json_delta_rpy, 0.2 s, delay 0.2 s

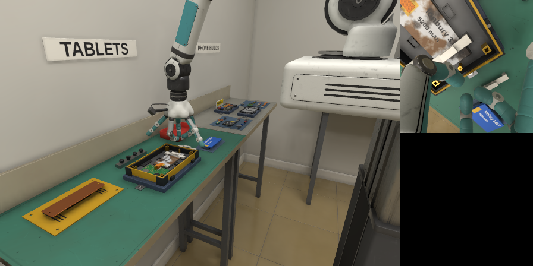R 541 -46 77, 0 0 -100, 0 -100 0, 20, tips 0 -18 133, 112 -37 130, 10 15 133, -10 14 133, -111 -36 130. Base. Camera 105 640 401, 43 -83 -35, -89 -46 1

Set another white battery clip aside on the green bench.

{"arm": {"position": {"x": -0.7, "y": 7.6, "z": -1.0}, "index": {"index_x": 0.9, "index_y": 0.2, "index_z": -0.7}}}
